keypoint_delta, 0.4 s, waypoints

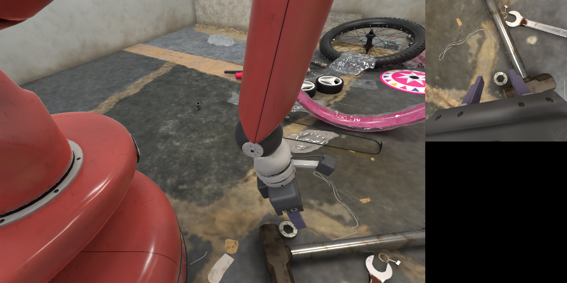R 142 440 291, 39 92 -3, -9 0 -100, 56. Camera 523, -5 63 77, 100 8 0

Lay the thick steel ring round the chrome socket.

R499517497
